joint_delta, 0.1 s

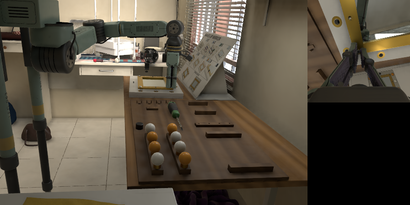R joints -82 99 84 100 80 94 -7, 659 262 54, 0 0 -100, 21 98 0, 7. Torso joints 590. Base. Camera 493 -881 366, 7 94 -33, 100 -6 5

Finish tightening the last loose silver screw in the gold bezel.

R500500500500500500501510 B500500500
